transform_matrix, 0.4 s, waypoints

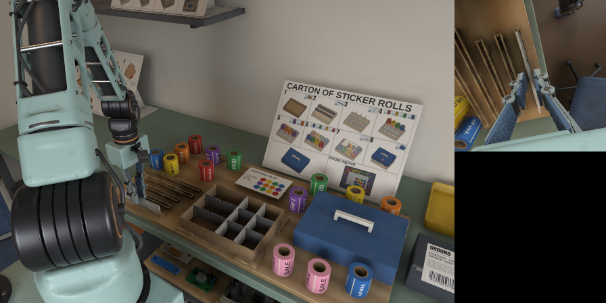R 349 305 61, 0 0 -100, -100 -3 0, 16. Base. Camera -111 -341 664, 69 49 -53, 57 -82 -3
matrix: 0.032 -0.999 -0.004 0.349 -0.999 -0.032 0.002 0.305 -0.002 0.004 -1.000 0.061; gripper: 0.016
base: 0.000 0.000 0.000

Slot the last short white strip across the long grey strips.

matrix: 0.032 -0.999 -0.003 0.349 -0.999 -0.032 0.002 0.304 -0.002 0.003 -1.000 0.060; gripper: 0.000
